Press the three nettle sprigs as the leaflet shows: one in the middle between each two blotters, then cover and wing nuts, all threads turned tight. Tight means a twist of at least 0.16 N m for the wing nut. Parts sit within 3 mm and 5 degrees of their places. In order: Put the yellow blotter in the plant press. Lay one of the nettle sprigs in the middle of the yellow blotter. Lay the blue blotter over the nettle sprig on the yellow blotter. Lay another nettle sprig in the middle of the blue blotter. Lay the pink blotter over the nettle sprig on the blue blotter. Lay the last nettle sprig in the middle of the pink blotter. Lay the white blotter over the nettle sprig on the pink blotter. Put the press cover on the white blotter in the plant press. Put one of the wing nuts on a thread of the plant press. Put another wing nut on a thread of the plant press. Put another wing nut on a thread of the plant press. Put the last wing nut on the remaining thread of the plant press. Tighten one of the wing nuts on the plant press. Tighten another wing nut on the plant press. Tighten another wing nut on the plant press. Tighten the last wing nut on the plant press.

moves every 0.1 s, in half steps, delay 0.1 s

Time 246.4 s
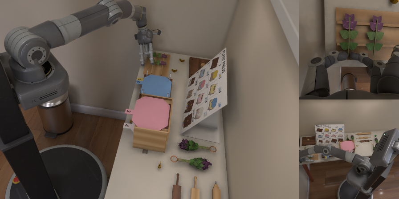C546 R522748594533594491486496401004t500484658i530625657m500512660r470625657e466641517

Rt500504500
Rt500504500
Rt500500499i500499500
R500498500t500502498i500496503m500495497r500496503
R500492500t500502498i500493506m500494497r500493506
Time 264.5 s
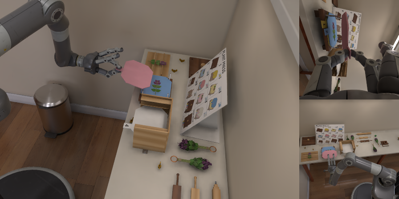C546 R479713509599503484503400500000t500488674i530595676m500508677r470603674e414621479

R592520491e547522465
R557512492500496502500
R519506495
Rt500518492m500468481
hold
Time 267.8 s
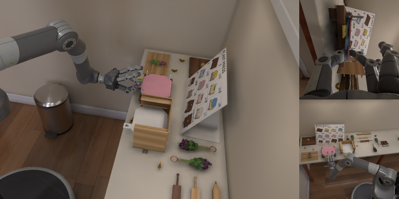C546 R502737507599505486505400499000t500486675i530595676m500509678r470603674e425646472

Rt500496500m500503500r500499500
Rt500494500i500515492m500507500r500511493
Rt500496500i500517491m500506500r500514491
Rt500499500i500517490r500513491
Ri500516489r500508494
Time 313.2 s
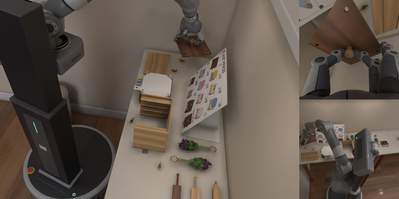C546 R578701568528592526420508560023t500477675i530598675m500523678r470598676e483582512

R403474484500490500500r500498500
R402480478
R403488470500502502500r500497501
R404498466501506504500
R407506457501512506500
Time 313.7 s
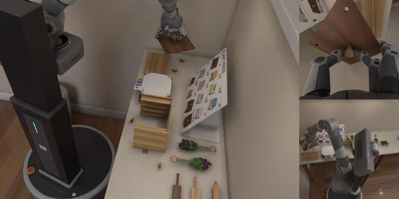C546 R548694563528592527415511551023t500477675i530598675m500523678r470596675e466564505

R412514452501516506500
R415520448501520506500
R417524443501522508500
R421528441503524508500
R424532438503524508500
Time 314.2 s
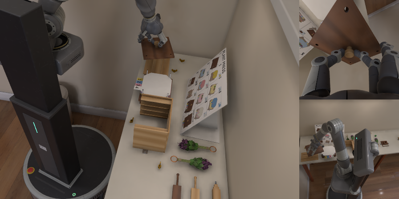C546 R523698549528593524424506564023t500477675i530598675m500523678r470595676e453555501

R428534438501526508500
R430536437501526508500
R451524457501518506500
R481508481
hold
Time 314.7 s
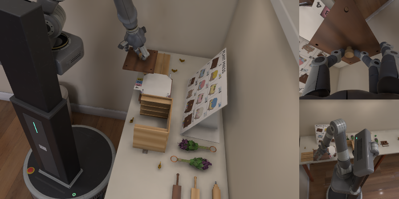C546 R505707534528594520439500580023t500477675i530598675m500523678r470595676e449553496

R500500502
hold
R517500481
R542502455
R557504437502500500500
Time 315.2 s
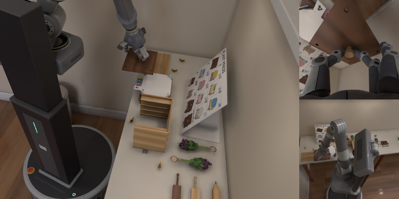C546 R506708531527594520440500580023t500477675i530598675m500523678r470595676e450554495

R564506428
R570508425502500500500e535526434
R568512429e533530438
R557518437502500500500e533530447
R533526461e530528469
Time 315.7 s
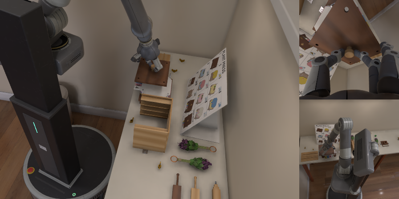C546 R524710513527594521440499580023t500477675i530598675m500523678r470595676e459560478

R512530486
R502530500
R500526500
R500522498
R498516500
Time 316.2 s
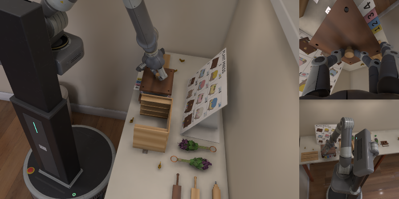C546 R529718507527594522440498580023t500477675i530598675m500523678r470595676e467567473

hold
hold
hold
R500508500
R500518500
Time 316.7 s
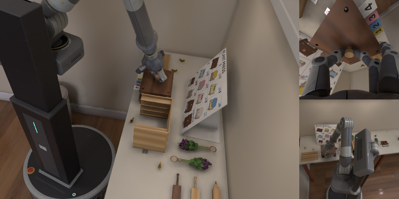C546 R528721507527594522440499580023t500477675i530598675m500523678r470595676e469568472

R500522500
R500520500
R498510500
hold
hold
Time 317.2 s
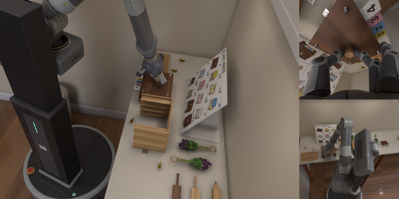C546 R529725507527594522440499580023t500477675i530598675m500523678r470595676e472571472

hold
R500502502t500511496m500482493
Rt500499500m500499500
Rt500498500m500501500
Rt500498500m500503500
R500502500t500497500m500503500
Rt500492500i500508496m500508500r500508496
Rt500489500i500515491m500508500r500517491
Rt500492500i500515491r500517491
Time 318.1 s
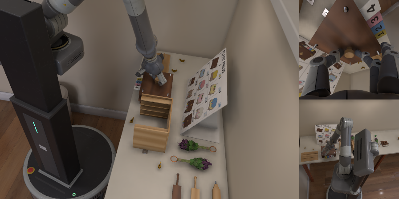C546 R529726507527594522440499580035t500470676i530602674m500529678r470599674e473572472

Ri500511492r500516490
Rt500499500i500510492r500514489
Ri500508493r500511491
Ri500509492
R500490500i500506495r500504497
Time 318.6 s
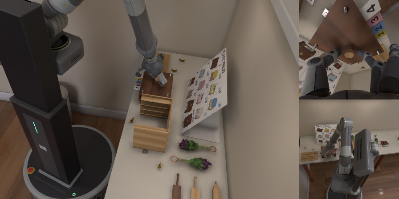C546 R528726507527594522440499580046t500464676i530618662m500534678r470620660e473572472

R500472500
R500456500r500501499
R500446500
R500436500
R500424500r500503497
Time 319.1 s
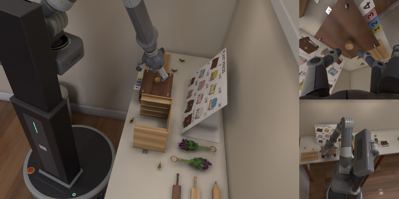C546 R529715507527594522440499580046t500464676i530624657m500534678r470622659e466566473

R519428505502508502500
R550448513505522505500r500504496
R570464522505532507500
R569470526507536507500
R555468528507536507500
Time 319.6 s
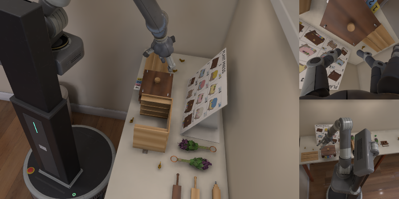C546 R538701510527594520453495588046t500464676i530624657m500534678r470622659e458559480

R547468530507536505500r500504496
R543470534507536505500
R537472535509534507500
R530472536509534507500
R526474537509536507500
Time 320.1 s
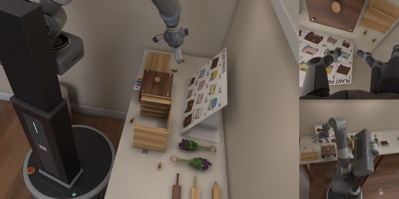C546 R552691520527594518490484598046t500464676i530624657m500534678r470622660e461560491

R522478541509534507500
R516482542509534507500
R512484541509534507500
R510486543509534507500
R508488543509534509500
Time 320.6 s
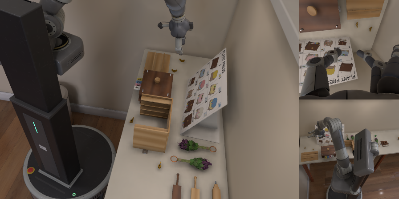C546 R557686531527595517525476594046t500464676i530624657m500534678r470622660e461561501

R506492544511534508500
R506494544511534508500
R504498544511532508500
R505502548511532508500
R503506546509534509500
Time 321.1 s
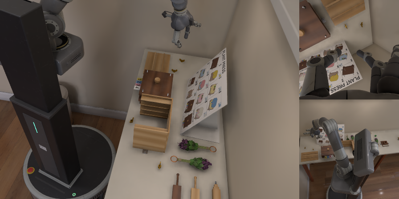C546 R558684543524595519556470578046t500464676i530624657m500534678r470622660e462563509

R502508544509534509500
R502512544511532508500
R504516544512532510500
R506518544512534510500
R506524544511534508500
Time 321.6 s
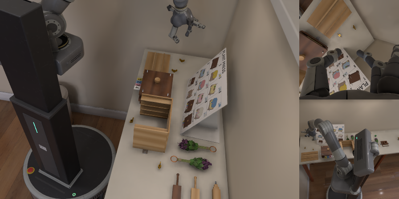C546 R559688556521595521580471552046t500464676i530624657m500534678r470622660e465567517

R506528544511532508500
R508532541512532510500
R510536541512532510500
R512540541510532511500
R514542540510532511500
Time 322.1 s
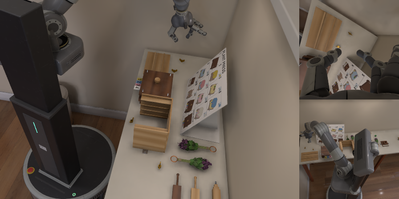C546 R562695567519595524594475523046t500464676i530624657m500534678r470622660e470574525

R518548538512534510500
R519552536512534510500
R522556537512532510500e527554532
R524560537512532510500
R527566534510532513500
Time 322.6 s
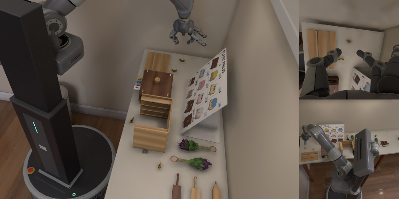C546 R567711579516595528598487486046t500464676i530624657m500534678r470622660e477588534

R531570532510532513500
R526554523509526509500
R512524510
hold
hold
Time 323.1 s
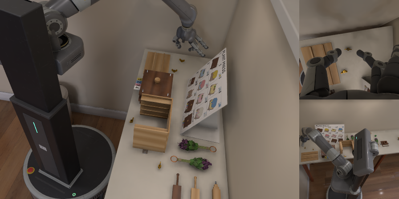C546 R573724585514594531594497465046t500464676i530624657m500534678r470622660e484604539

R500500500
R500520500
R500552498
R500572498
R502574500
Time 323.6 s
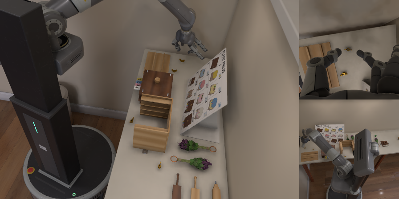C546 R573731585514594531594497466046t500464676i530624657m500534678r470622660e486607539

R500558500
R500540498
R500528498
R500526500
R498520500
